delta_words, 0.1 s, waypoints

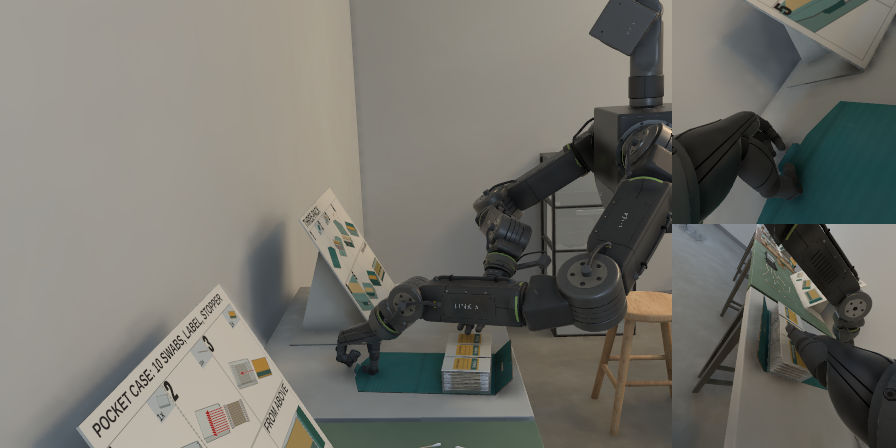R 269 495 1333, -7 99 -9, -60 -12 -79, 25, tips 47 87 62, 22 122 80, 4 129 86, -15 122 82, -34 103 71. L -2 530 1265, -20 98 6, 82 20 -53, 12, tips 15 -20 89, 15 -54 91, 5 -36 62, -8 -33 55, -18 -33 50. Base. Camera 532, -1 19 98, 100 7 0

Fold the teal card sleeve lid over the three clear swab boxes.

R right 4 down 18 away 12 tipaway 0 close 1t501500500i500500500m500500500r500500500l501500500 L down 5 near 1 tipaway 0 open 4t502505501i500500500m500500499r500500499l500500500 B500500500
